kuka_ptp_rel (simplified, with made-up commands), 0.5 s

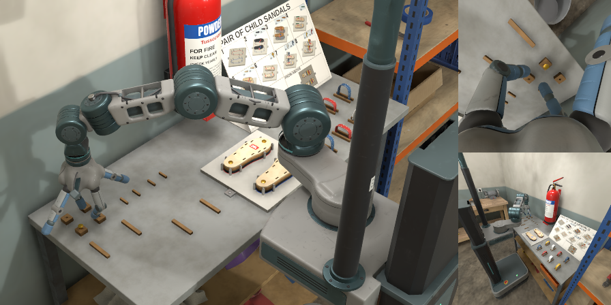R joints 16 -64 64 47 -1 70 49, 571 350 82, -1 0 -100, 100 -1 -1, 29, tips 0 -24 158, 124 0 139, 0 24 157, -124 0 138. Torso joints 597. Base. Camera -504 1022 1263, 52 -58 -63, -74 -67 0

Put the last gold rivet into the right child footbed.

PTP_REL {A1 -5.21, A2 5.70, A3 4.12, A4 -4.57, A5 0.00, A6 0.44, A7 -0.49}
GRIP(28.7)
SET_torso({t1 -1.7})
